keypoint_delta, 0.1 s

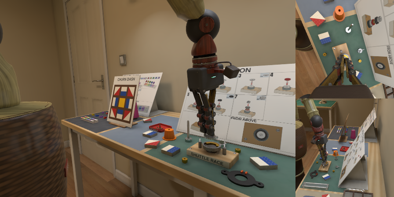R 171 160 487, 9 99 11, 86 -14 49, 4. Base. Camera 251, -1 13 99, 100 5 0

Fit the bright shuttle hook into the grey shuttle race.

R499515496510499505501499501 B500500500
